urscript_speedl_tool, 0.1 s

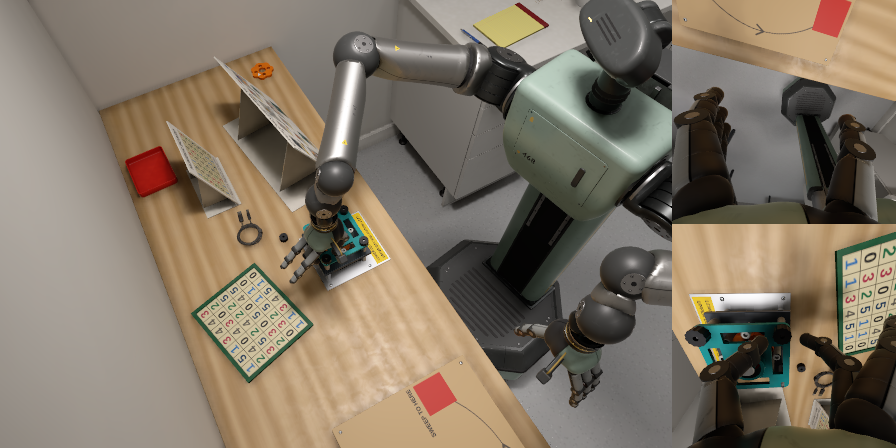R -66 1090 564, -4 100 -3, -85 -5 -53, 36, tips 0 -28 145, 23 103 128, 0 26 147, -23 103 128. L 368 944 258, 0 100 0, -61 0 80, 126, tips 0 76 145, 23 -74 147, 0 -74 147, -23 -74 147. Base. Camera 1222, -3 86 51, 100 4 0

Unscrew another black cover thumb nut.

speedl(in_tool([0.002, -0.004, 0.027, 0.00, 0.00, 0.00]), a=5) # right
rq_move(182) # right
set_thumb([0.000, 0.000, 0.000]) # right
set_index([0.000, 0.000, 0.000]) # right
set_middle([0.000, 0.000, 0.000]) # right
set_ring([0.000, 0.000, 0.000]) # right
speedl(in_tool([0.001, -0.003, 0.001, 0.00, 0.00, 0.00]), a=5) # left
rq_move(0) # left
set_thumb([0.000, 0.000, 0.000]) # left
set_index([0.000, 0.000, 0.000]) # left
set_middle([0.000, 0.000, 0.000]) # left
set_ring([0.000, 0.000, 0.000]) # left
set_base([0.000, 0.000, 0.00])
